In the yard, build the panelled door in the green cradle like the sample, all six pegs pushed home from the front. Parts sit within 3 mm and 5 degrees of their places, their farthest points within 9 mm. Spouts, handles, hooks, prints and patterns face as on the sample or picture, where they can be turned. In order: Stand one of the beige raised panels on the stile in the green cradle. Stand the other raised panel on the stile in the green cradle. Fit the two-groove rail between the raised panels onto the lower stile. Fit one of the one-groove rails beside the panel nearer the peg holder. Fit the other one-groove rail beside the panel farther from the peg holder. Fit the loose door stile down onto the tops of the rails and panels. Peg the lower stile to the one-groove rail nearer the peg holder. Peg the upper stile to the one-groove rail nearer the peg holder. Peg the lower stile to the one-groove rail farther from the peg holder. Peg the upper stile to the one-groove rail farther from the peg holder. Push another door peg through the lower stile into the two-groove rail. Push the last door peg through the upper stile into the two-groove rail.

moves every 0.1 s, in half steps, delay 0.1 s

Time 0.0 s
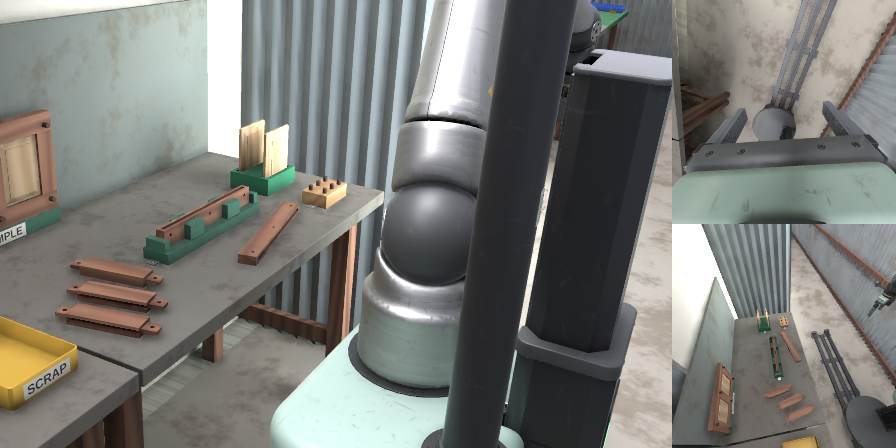C523 R595603559494600507600507495110e546509490

hold
R482504507500484500500
R455508516502460501495
R434510520504442501500
R424510520506434502492
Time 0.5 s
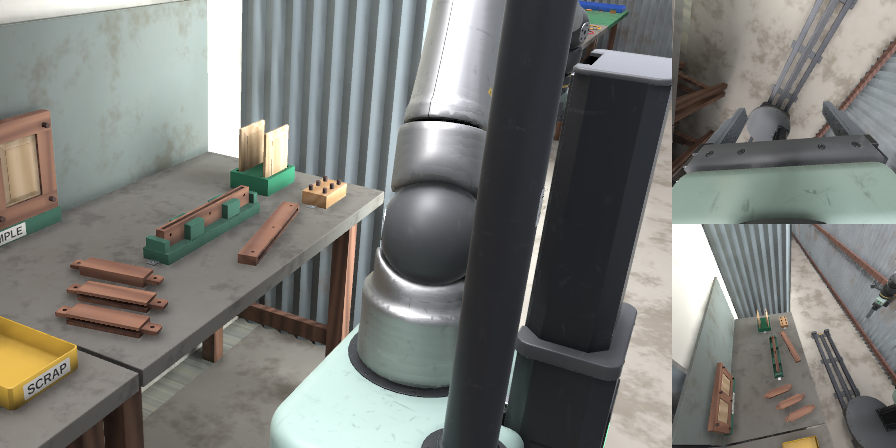C523 R587605561492599507597507522105e545508490

R417508519506430502500
R413506521507426501497
R408502517510422500500
R404498517512420501496
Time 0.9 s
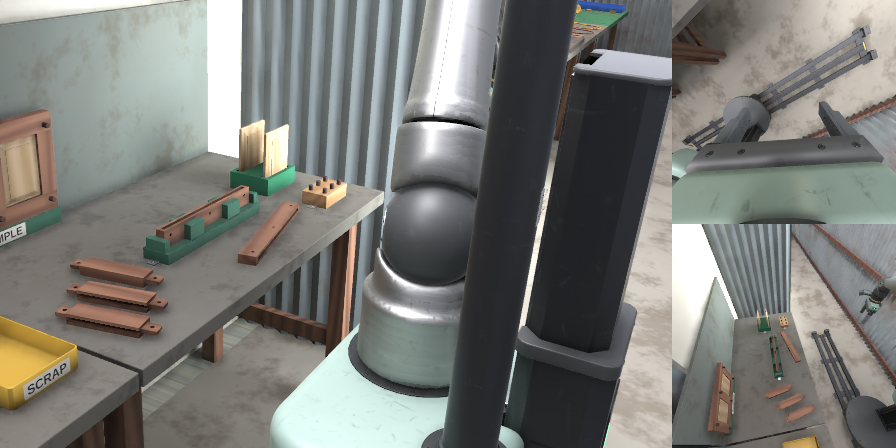C523 R567606566487599506569504572099e542507488

R401494514513418500500
R396492510514414498497e491488483
R394486504516412499500
R395482502518410499496
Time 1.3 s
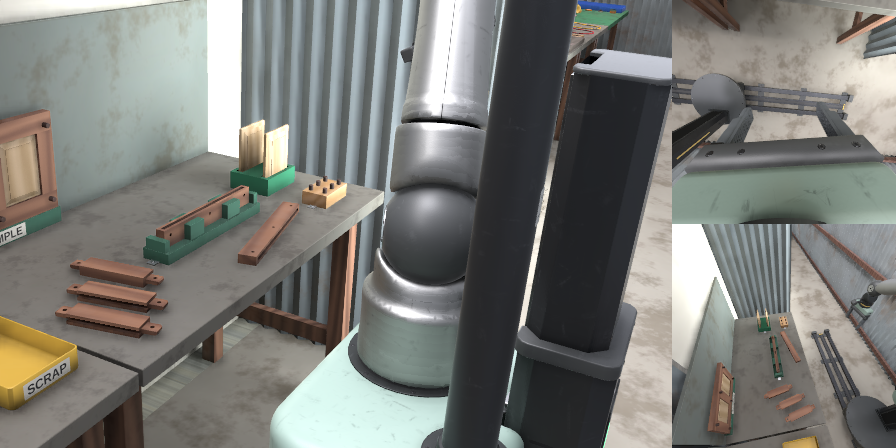C523 R544604568483598507510494599092e539504485

R390480498520410497500
R391478494521410496497
R393474488522410494500
R391472484522410494496
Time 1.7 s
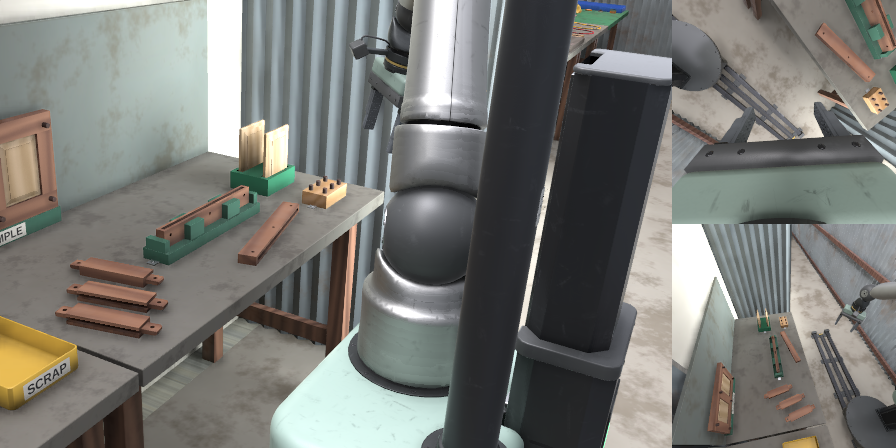C523 R520599567481598511444480580085e535501480

R392470480523410493500
R397470476526412492497
R399470470526414492500
R403468465526416492497
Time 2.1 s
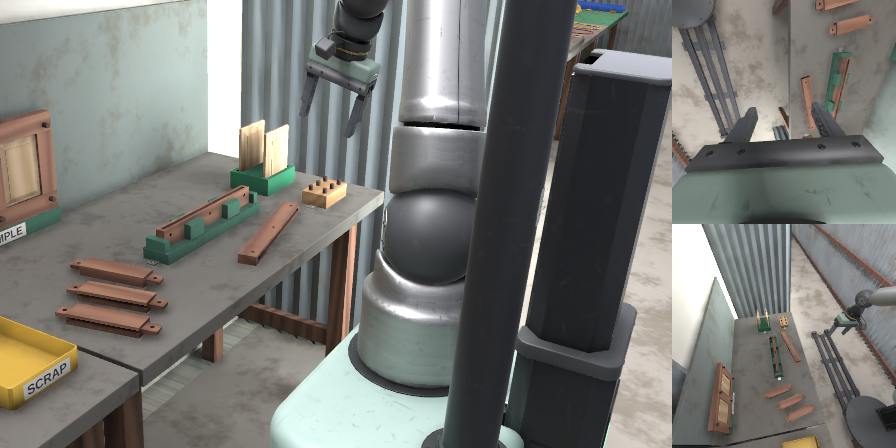C523 R497592561478596515406475522078e531498473

R407468463525418491500
R411470461526420490497e496492472
R416472458527424491500
R425472457525428491500
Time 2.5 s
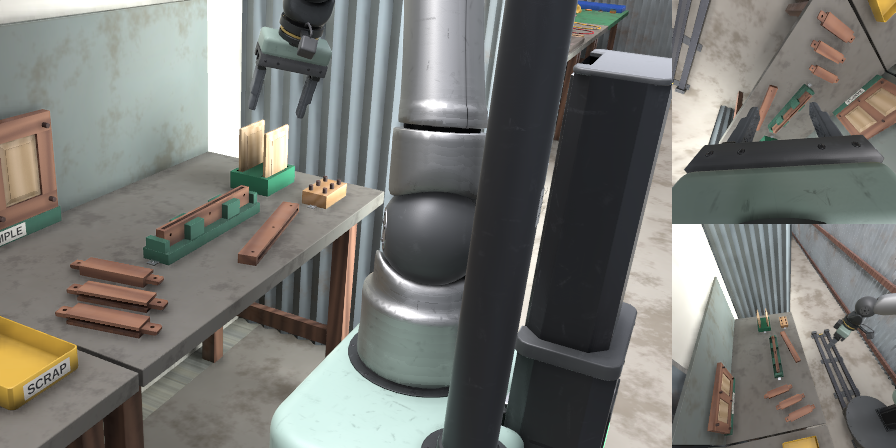C523 R475585551474594521413486452072e529496466

R427472457525432491500
R435476457523438490500
R454484467518458493500
R480494487507482498497
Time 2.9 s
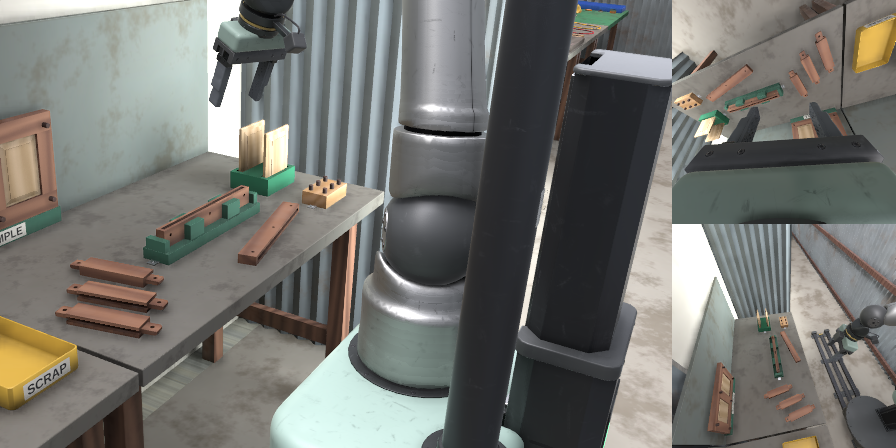C523 R462580543471593524438501421072e527494460

R497498500500496500497
hold
R500500500
hold
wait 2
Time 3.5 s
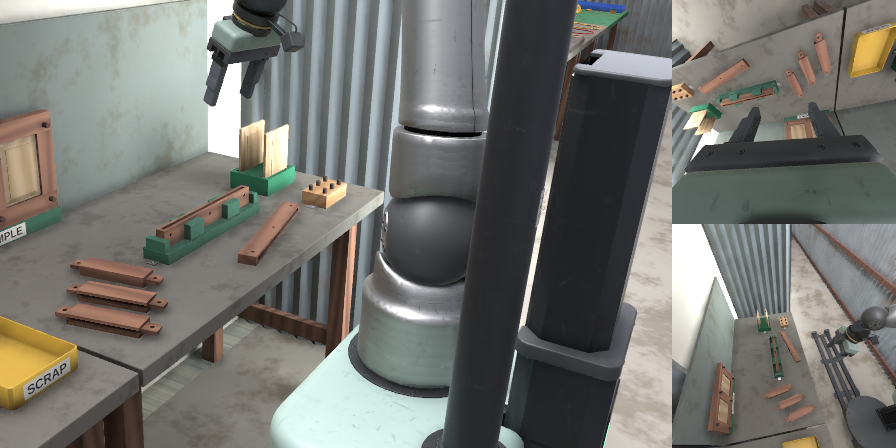C523 R462580544471593523438500421069e527494460

B500497500
B500491500
B500484500
B500478500
B500473500
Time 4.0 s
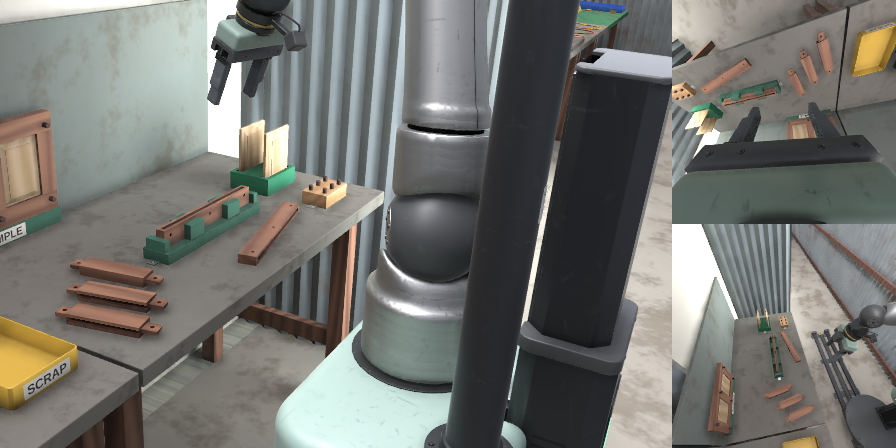C523 R465580548471593523438500421069e530494465

B500468500
B500462500
B500457500
B500453500
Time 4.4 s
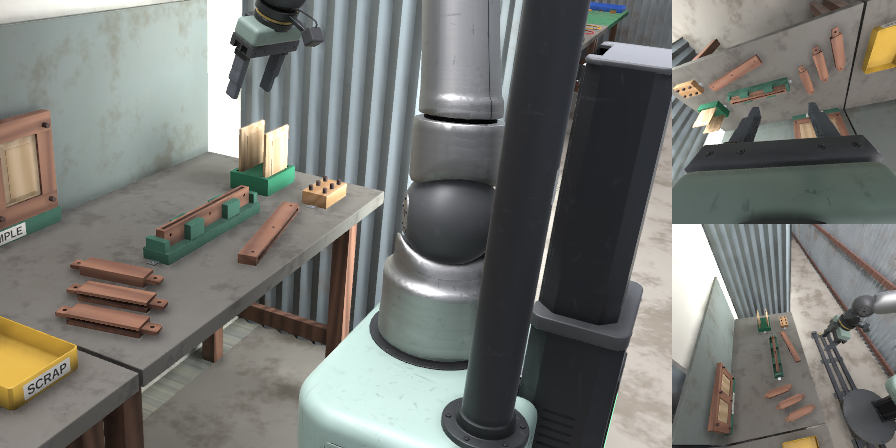C523 R471580562471593523438500421069e538494480

B500449500
B500444501
B500440501
B500437500
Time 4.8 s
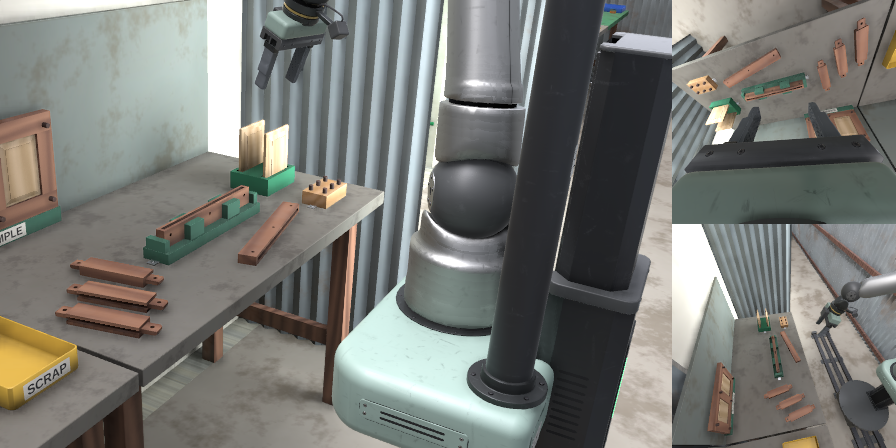C523 R484580586471593523438500421069e549494502

B500435500
B500433500
B500431500
B500430500
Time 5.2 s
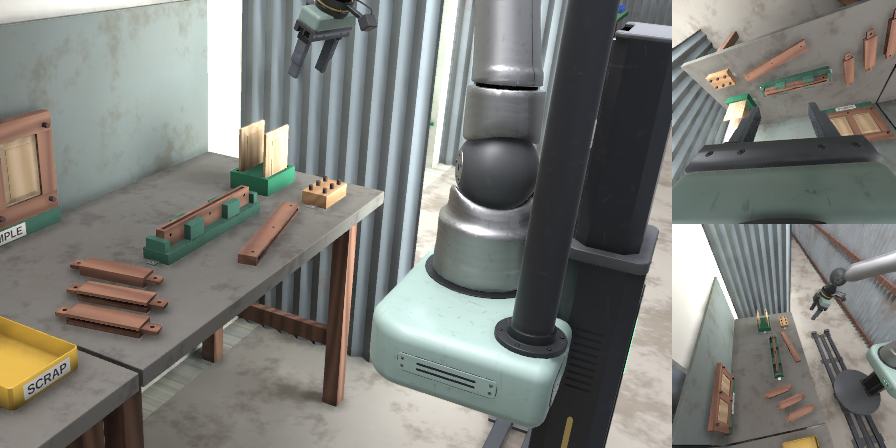C523 R495580609471593523438500421069e562494529

B500428500
B500428500
B500429501
B500430501
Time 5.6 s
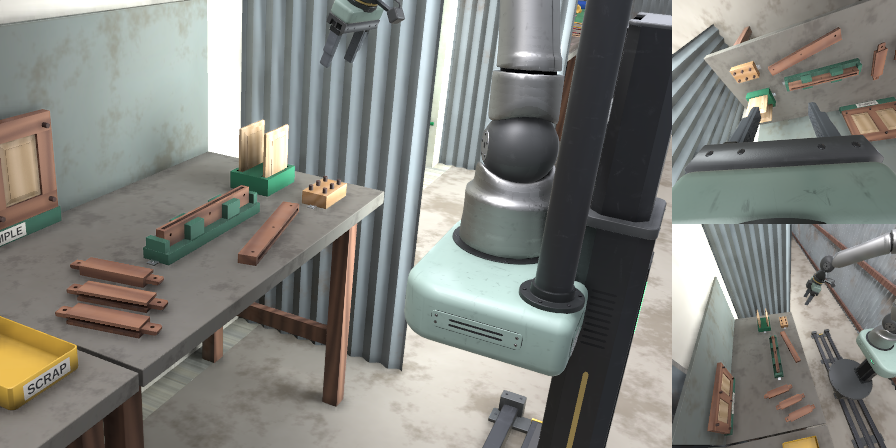C523 R510580638471593523438500421069e577494558

B500431500
B500432500
B499434500
B499437500
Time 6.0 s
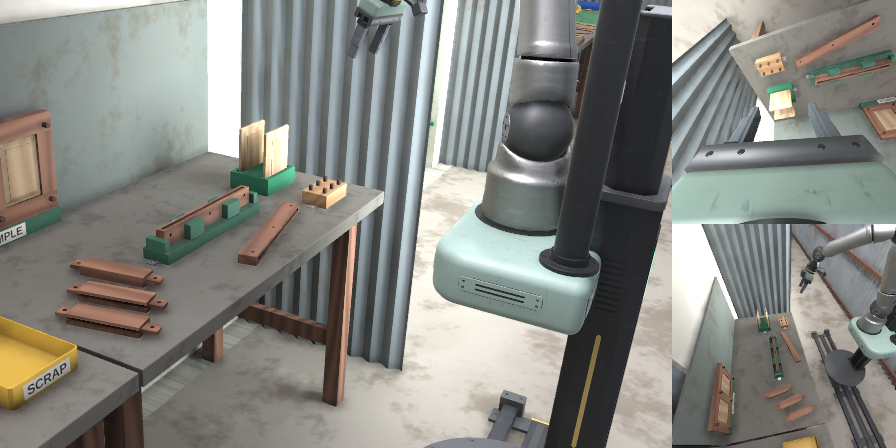C523 R523580665471593523439500421069e590494585

B500441500
B500444500
B500448500
B500452500
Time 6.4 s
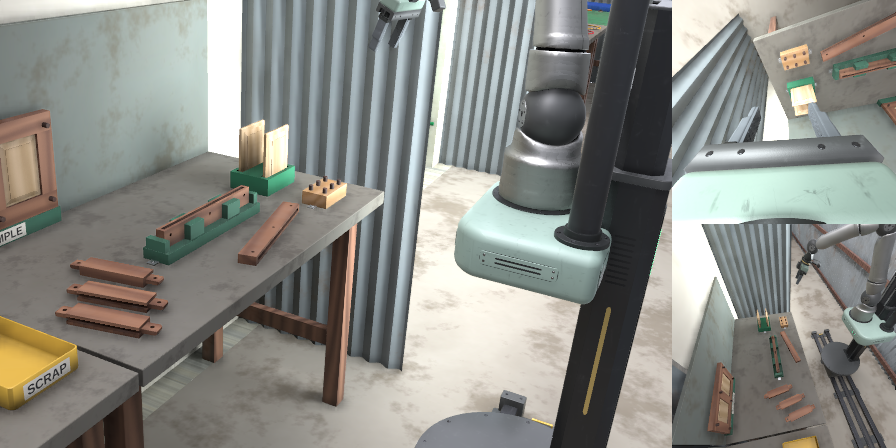C523 R535580689470593523439500421069e602494607

B500457501
B500462501
B500467500
B500473500
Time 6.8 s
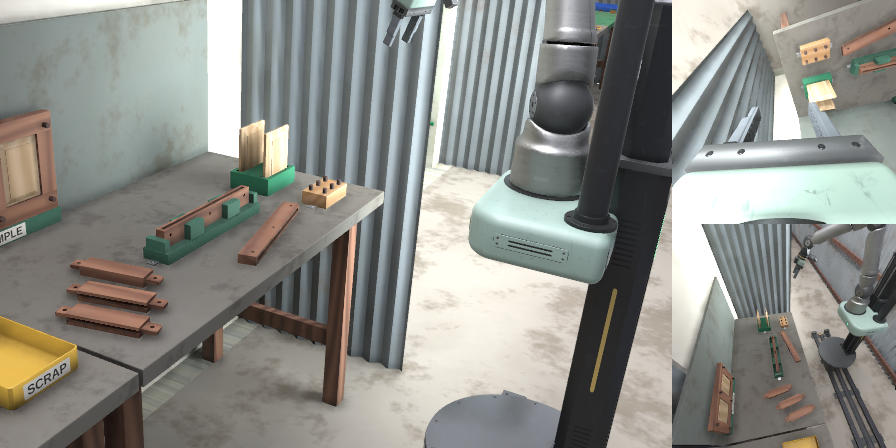C523 R543580705470593523439500421069e610494623

B500478500
B500484500
B500490500
hold
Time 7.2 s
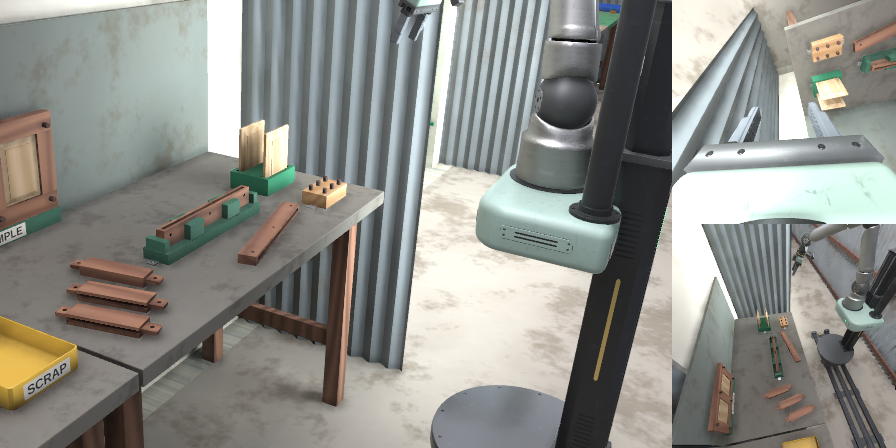C523 R548580713470593523439500421069e613494630

hold
hold
hold
hold
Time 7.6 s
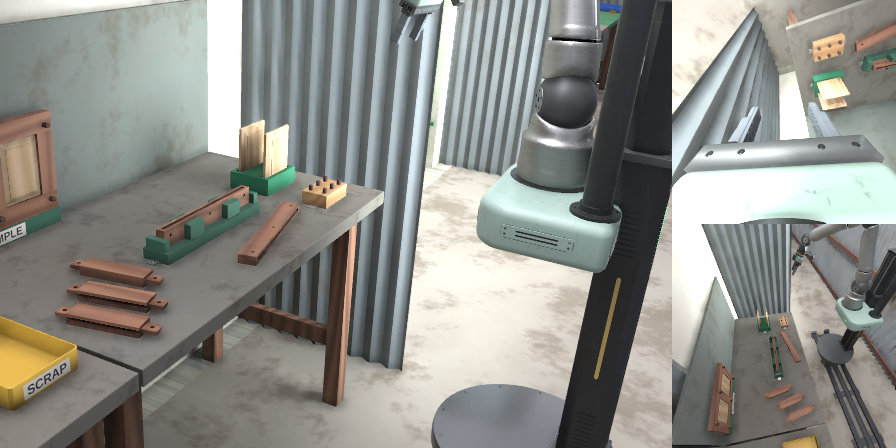C523 R548580713470593523439500421069e613494630

R488510499497506500500
R472522496495514504497
R452538496491524505500
R436550494487532507500
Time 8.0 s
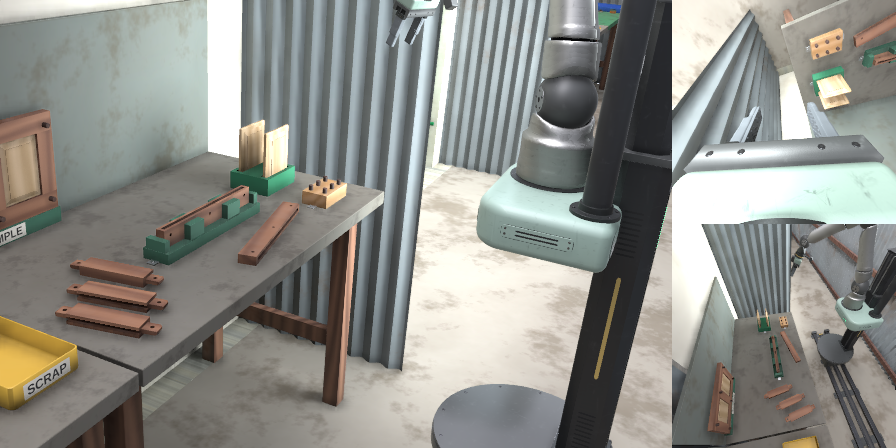C523 R542585713471593522431495428066e611496634

R421562494485540509500
R413568491484544511500
R409570490483546512500
R409570490483548509493
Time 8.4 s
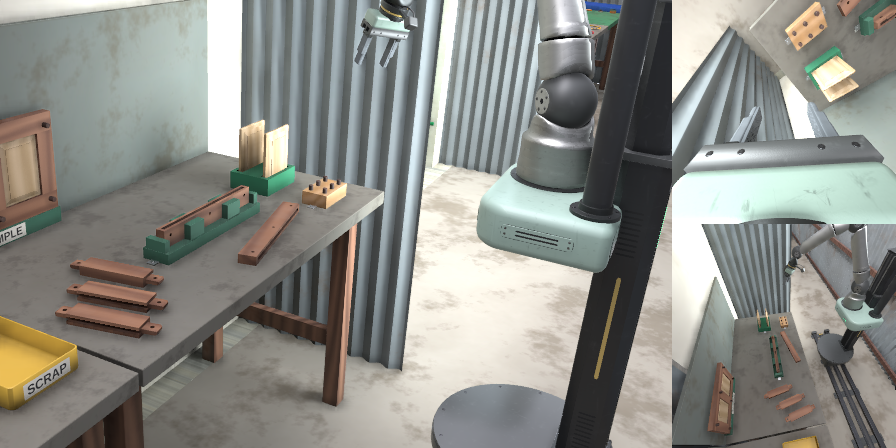C523 R523600711471593520412482455066e600502646

R411570491483546509500
R411570491483546509492
R411570491483548509500
R409570490483548509500
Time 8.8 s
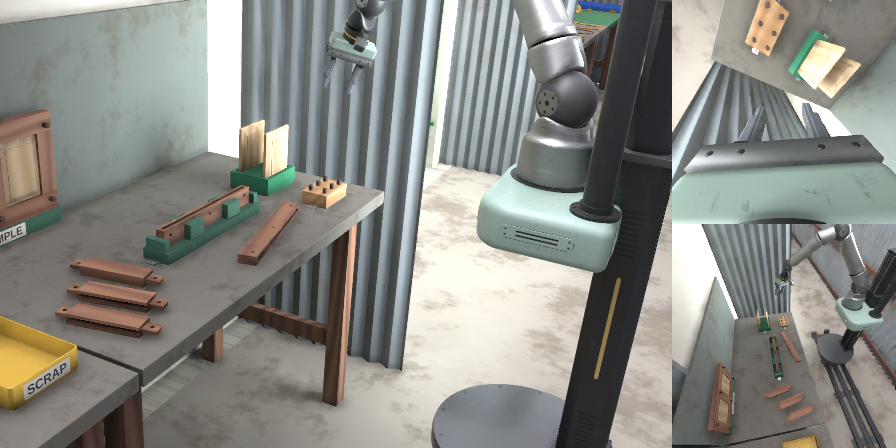C523 R503615709472594517404472493052e581512654

R412570490483546509500
R413570491485546509500
R421564492487542507500
R432552493487536507500
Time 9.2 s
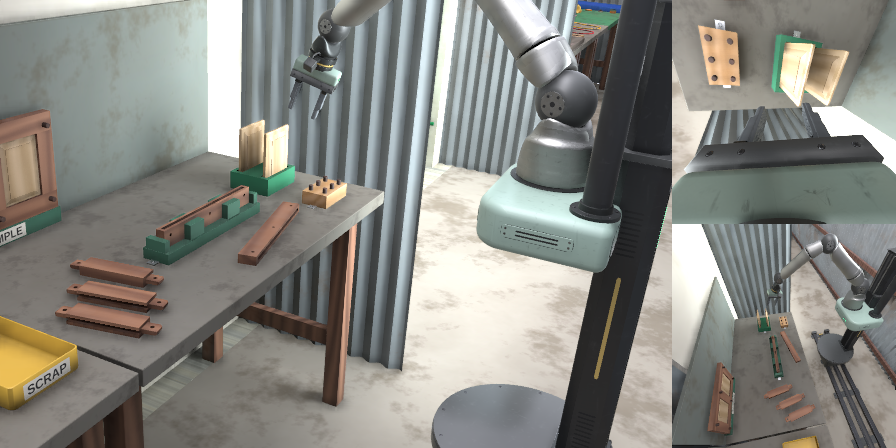C523 R483631707472595516410468529052e563526656

R452536496491526505500
R470524497495516504500
R486510499
hold
